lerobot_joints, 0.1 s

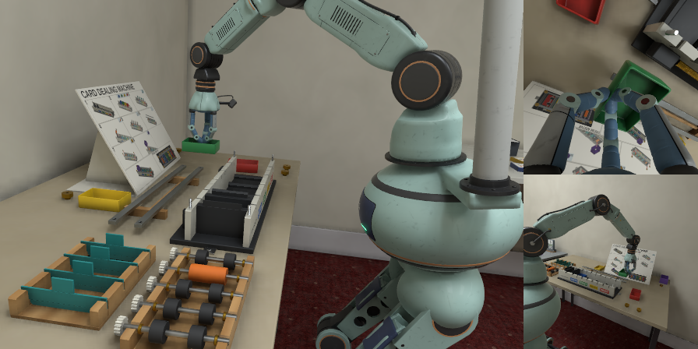R joints 29 47 73 5 53 -121, 525 -297 115, 1 -1 -100, 1 100 -1, 0, tips 0 -10 146, 5 3 146, -5 4 145. Torso joints 267. Base. Camera 215 891 368, 10 -96 -28, -99 -12 7
{"j1.pos": 28.5, "j2.pos": 46.5, "j3.pos": 72.8, "j4.pos": 4.8, "j5.pos": 52.8, "j6.pos": -120.7, "grip.pos": 0, "thumb_x.pos": 0.0, "thumb_y.pos": -9.7, "thumb_z.pos": 145.7, "index_x.pos": 4.9, "index_y.pos": 3.3, "index_z.pos": 145.6, "middle_x.pos": -5.4, "middle_y.pos": 3.6, "middle_z.pos": 145.3, "t1.pos": 267.1, "forward.pos": 0.0, "left.pos": 0.0, "turn_left.pos": 0.0}

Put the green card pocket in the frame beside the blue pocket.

{"j1.pos": 25.0, "j2.pos": 40.8, "j3.pos": 83.6, "j4.pos": 4.7, "j5.pos": 47.8, "j6.pos": -117.4, "grip.pos": 13, "thumb_x.pos": 0.0, "thumb_y.pos": 10.2, "thumb_z.pos": 133.7, "index_x.pos": -18.0, "index_y.pos": -10.7, "index_z.pos": 126.7, "middle_x.pos": 18.5, "middle_y.pos": -10.5, "middle_z.pos": 126.3, "t1.pos": 267.1, "forward.pos": 0.0, "left.pos": 0.0, "turn_left.pos": 0.0}
